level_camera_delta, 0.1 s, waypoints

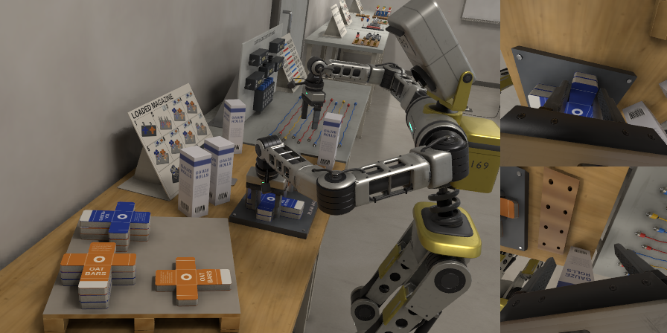R 276 603 1833, 0 100 0, -23 0 97, 110. L 108 712 1325, 6 98 19, -96 0 29, 57. Base. Camera 771, 4 40 91, 100 -9 0

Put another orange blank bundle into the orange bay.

R500500500500500500499 L500471490500500500500 B500500500
